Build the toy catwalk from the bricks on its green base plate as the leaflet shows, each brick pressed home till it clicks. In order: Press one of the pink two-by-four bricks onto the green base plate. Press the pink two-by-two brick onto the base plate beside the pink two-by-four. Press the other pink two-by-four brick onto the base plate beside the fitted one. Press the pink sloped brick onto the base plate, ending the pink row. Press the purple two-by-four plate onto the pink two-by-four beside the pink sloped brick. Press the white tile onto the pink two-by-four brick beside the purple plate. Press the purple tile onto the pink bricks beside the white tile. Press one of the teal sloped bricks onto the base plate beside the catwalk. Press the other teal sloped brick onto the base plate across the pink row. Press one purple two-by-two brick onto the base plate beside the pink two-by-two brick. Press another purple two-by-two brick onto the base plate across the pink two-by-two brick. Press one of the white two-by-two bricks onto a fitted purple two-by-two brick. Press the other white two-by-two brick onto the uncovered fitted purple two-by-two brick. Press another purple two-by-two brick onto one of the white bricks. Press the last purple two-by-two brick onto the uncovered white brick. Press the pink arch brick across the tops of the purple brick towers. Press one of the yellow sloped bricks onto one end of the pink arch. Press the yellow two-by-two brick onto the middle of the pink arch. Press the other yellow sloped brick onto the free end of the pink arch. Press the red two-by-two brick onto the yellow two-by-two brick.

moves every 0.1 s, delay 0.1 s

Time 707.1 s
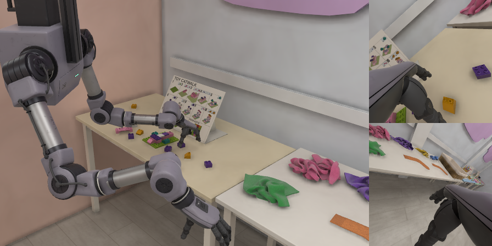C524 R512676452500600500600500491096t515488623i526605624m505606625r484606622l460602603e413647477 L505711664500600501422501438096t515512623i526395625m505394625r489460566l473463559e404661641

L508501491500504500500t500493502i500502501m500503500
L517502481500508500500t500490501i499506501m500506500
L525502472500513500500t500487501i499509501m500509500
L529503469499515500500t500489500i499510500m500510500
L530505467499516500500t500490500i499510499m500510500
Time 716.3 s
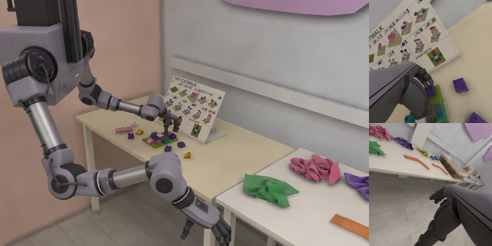C524 R512676452500600500600500491096t515488623i526605624m505606625r484606622l460602603e413647477 L480713697501600499440500420049t515485624i523421625m505421625r489459564l473462558e384651670

L496505463500482501500
L496507466500484501500
L496511473500487501500
L497512481500491500500
L499509490500495500500
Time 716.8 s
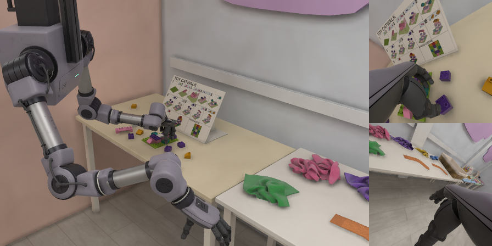C524 R512676452500600500600500491096t515488623i526605624m505606625r484606622l460602603e413647477 L478716680500600500466500406049t515485624i523421625m505421625r489460566l473462559e387660650

hold
hold
hold
hold
hold
L499508499t500496500i500503500m500503500
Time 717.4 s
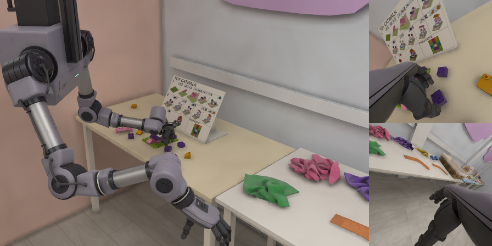C524 R512676452500600500600500491096t515488623i526605624m505606625r484606622l460602603e413647477 L478718677500600500470500405049t515485624i523421625m505421625r489460566l473462559e389661646

L499515498t500495500i500505500m500505500
L499516498501500500500
L500511499t500496500i500505500m500505500
Lt500497500i500505500m500505500
Lt500497500i500505500m500505500
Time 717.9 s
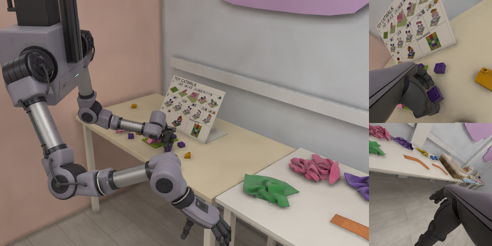C524 R512676452500600500600500491096t515488623i526605624m505606625r484606622l460602603e413647477 L477724677500600501470500405039t515480624i523426625m505427625r489460566l473462559e389662644

L500500500t500497500i500505500m500505500
Lt500497500i500505500m500505500
Lt500496500i500505500m500505500
Lt500499500i500501500m500501500
Lt501486497i500506498m500505498r500500499l500500499
